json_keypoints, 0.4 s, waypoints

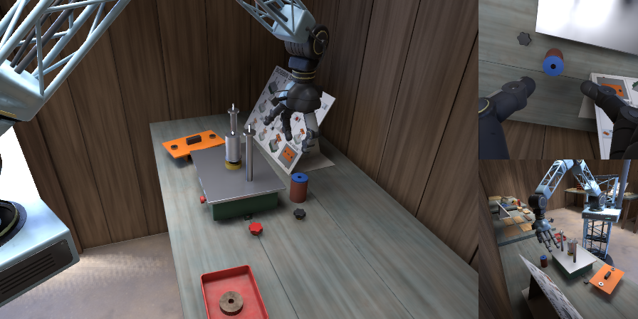R 798 -162 207, -1 0 -100, 36 93 0, 61, tips 0 -43 175, 30 125 157, 0 41 177, -30 124 157. Camera 56 -635 663, 62 59 -52, 68 -73 -1
{"arm": {"points": [799.2, -162.1, 326.7, 783.6, -199.8, 206.8, 812.9, -123.9, 206.7], "thumb": [0.0, -43.4, 175.4], "index": [30.3, 124.7, 156.9], "middle": [0.0, 41.3, 177.5], "ring": [-30.3, 124.4, 157.1]}}

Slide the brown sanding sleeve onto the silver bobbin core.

{"arm": {"points": [806.8, -177.3, 230.5, 786.5, -213.2, 110.6, 827.0, -141.9, 110.4], "thumb": [0.0, -43.8, 175.4], "index": [30.3, 124.3, 157.7], "middle": [0.0, 41.7, 177.5], "ring": [-30.3, 124.2, 157.3]}}
